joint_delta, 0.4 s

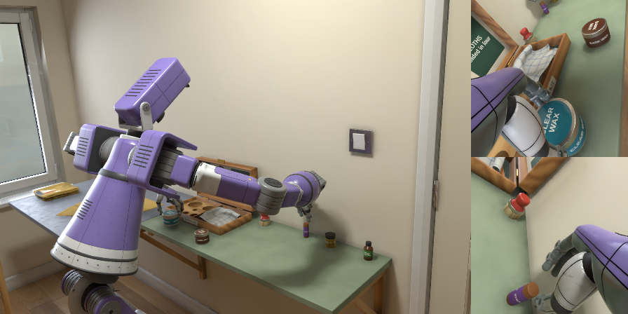R joints 83 48 -62 64 104 -49 -67, 632 -279 93, 24 0 -97, 48 87 12, 34, tips 15 22 124, 23 71 126, 6 71 125, -10 40 66. L joints 93 88 -102 125 79 -26 -16, 358 268 68, 0 0 -100, -65 76 0, 70, tips 14 -10 124, 24 -96 127, 6 -95 125, -10 -43 56. Torso joints 440. Base. Camera -601 -1154 730, 68 69 -24, 70 -71 -6

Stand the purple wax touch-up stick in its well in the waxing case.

R500500500500500500500499t500500500i500500500m500500500r500500500 L565459546403669408382485t501476497i499507501m500516499r500500500 B500500500
